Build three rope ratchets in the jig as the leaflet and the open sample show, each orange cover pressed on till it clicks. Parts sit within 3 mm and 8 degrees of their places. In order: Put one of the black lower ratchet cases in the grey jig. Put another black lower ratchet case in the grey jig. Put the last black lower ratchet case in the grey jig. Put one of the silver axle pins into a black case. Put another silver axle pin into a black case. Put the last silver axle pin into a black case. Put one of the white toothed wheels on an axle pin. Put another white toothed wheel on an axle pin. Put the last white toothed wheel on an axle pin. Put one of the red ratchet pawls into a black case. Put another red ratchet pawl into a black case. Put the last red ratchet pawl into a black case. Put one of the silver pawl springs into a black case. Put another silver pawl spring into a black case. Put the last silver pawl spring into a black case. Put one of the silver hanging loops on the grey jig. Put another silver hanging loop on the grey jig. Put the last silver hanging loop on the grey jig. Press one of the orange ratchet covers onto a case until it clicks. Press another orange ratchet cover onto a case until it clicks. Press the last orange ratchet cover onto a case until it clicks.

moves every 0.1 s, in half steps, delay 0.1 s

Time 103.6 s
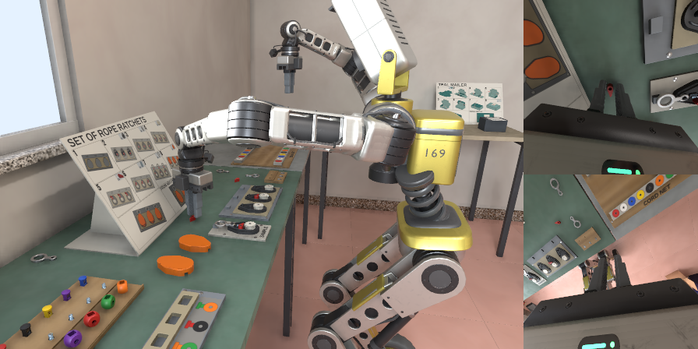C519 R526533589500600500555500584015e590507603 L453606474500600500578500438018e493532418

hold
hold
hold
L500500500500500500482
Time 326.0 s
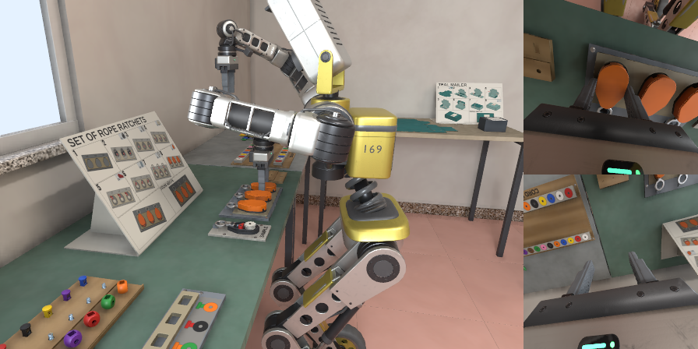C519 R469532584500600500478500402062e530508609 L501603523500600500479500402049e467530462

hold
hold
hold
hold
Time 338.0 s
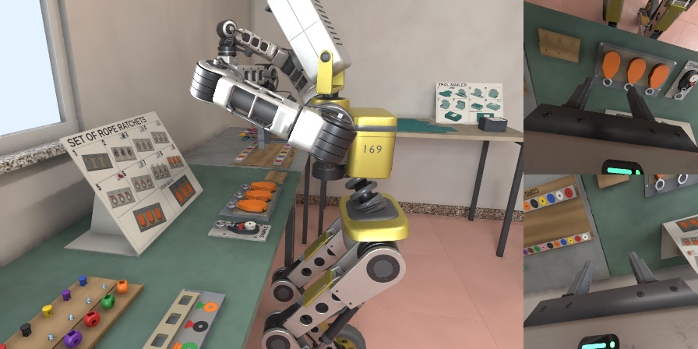C519 R469533584500600500478500402062e530508609 L501568523500600500479500402062e470515458

hold
hold
hold
hold
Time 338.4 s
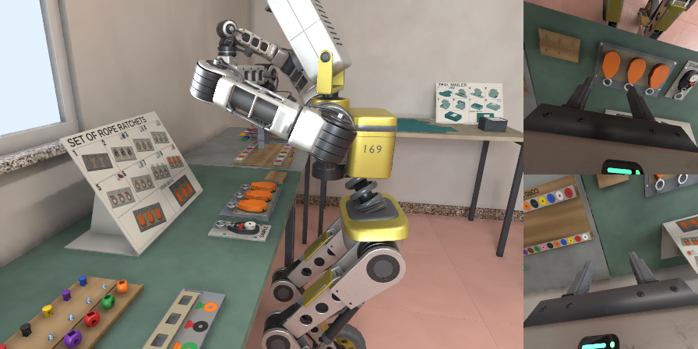C519 R469533584500600500478500402062e530508609 L501568523500600500479500402062e470515458

hold
hold
hold
hold
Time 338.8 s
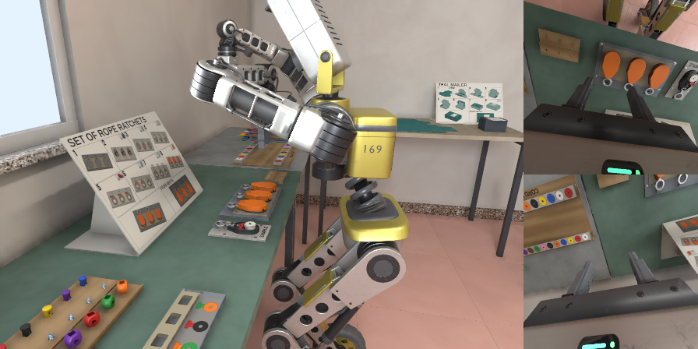C519 R469533584500600500478500402062e530508609 L501568523500600500479500402062e470515458

hold
hold
hold
hold
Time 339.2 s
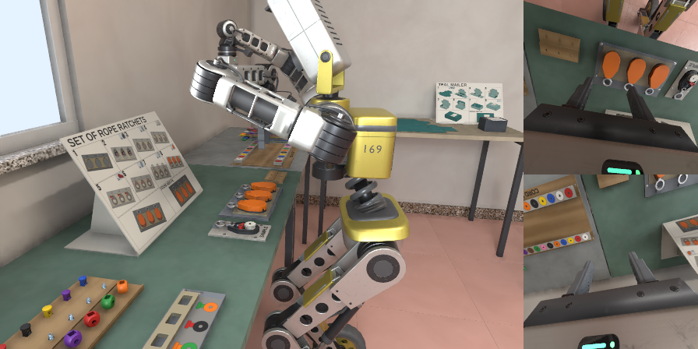C519 R469533584500600500478500402062e530508609 L501568523500600500479500402062e470515458

hold
hold
hold
hold
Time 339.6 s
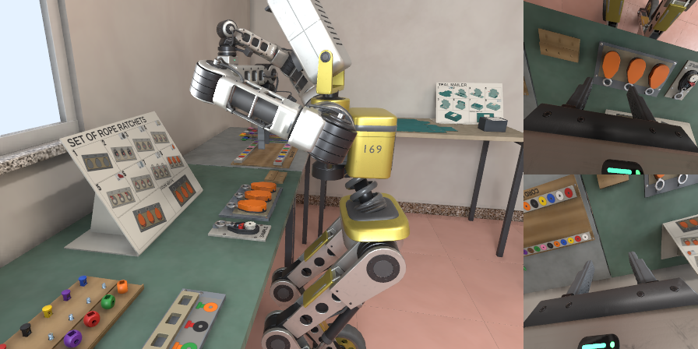C519 R469533584500600500478500402062e530508609 L501568523500600500479500402062e470515458

hold
hold
hold
hold
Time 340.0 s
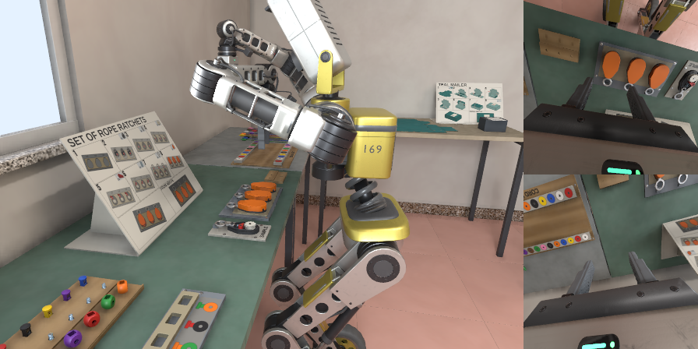C519 R469533584500600500478500402062e530508609 L501568523500600500479500402062e470515458

hold
hold
hold
hold
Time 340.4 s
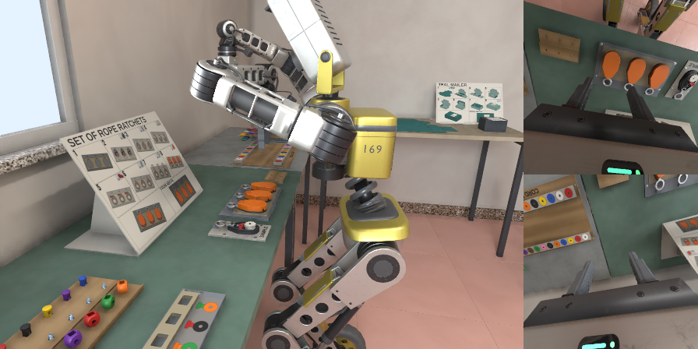C519 R469533584500600500478500402062e530508609 L501568523500600500479500402062e470515458

hold
hold
hold
hold
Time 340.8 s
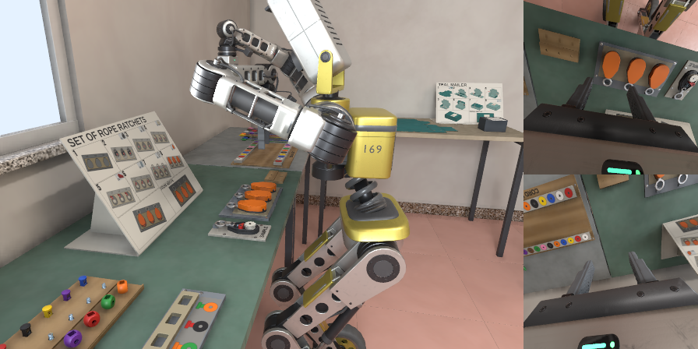C519 R469533584500600500478500402062e530508609 L501568523500600500479500402062e470515458

hold
hold
hold
hold
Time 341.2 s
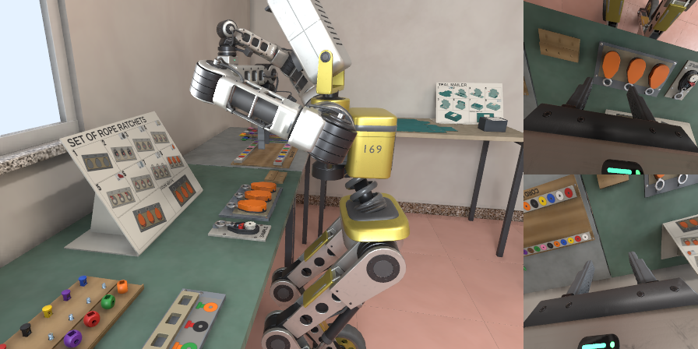C519 R469533584500600500478500402062e530508609 L501568523500600500479500402062e470515458

hold
hold
hold
hold
